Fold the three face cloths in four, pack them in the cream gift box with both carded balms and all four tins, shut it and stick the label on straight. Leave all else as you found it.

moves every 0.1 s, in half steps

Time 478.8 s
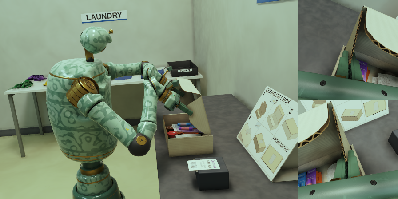C516 R541610565578562491486504401003e480621515 L539609641578561512518496402003e487578706

R496502498499502496500 L497510503500498497500
R492506497499502490500 L493514501500498492500
R487510495499502487500 L490518501500498489500
R486512497499504484500 L490518501502498487500
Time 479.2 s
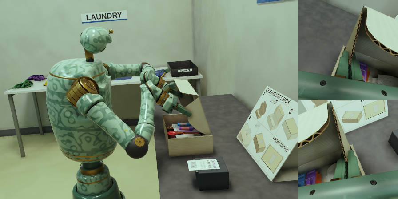C516 R539611564583555491486505401003e478621512 L537611641583555512518495402003e486581706

R486512497499504484500 L489520502501498486500
R485514498499502484500 L489522502501498486500
R483516499501500483500 L486524502501498486500
R483518499501500480500 L486524502501498483500
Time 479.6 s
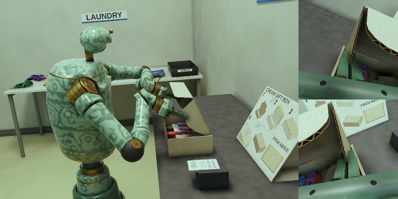C516 R535614564590543491486507401003e474622506 L534614641589543512517492402003e485586706

R485518498499502482500 L487524504501498483500
R486518497499502484500 L490524504502498485500
R487516498501502486500 L491524502501496486500
R490514498501502486500 L491522502502496487506
